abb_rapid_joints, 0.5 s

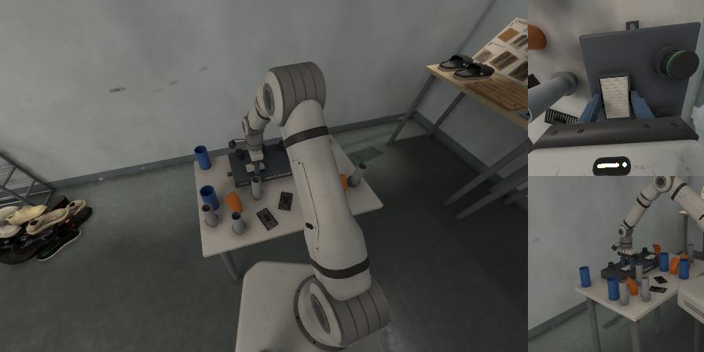R joints -23 45 95 1 40 -86, 586 231 70, -1 1 -100, 95 33 -1, 54. Torso joints 448. Base. Camera -1 155 753, 62 4 -79, 6 -100 0
MoveAbsJ [-23.4,45.1,95.2,1.0,40.2,-86.3], vmax, fine, tool0;
g_MoveTo 53.7;
Set_torso [448.3];
Set_base [0.0,0.0,0.0];

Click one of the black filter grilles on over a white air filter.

MoveAbsJ [-24.5,29.5,107.3,0.4,43.7,-59.4], vmax, fine, tool0;
g_MoveTo 32.9;
Set_base [0.1,0.0,0.0];
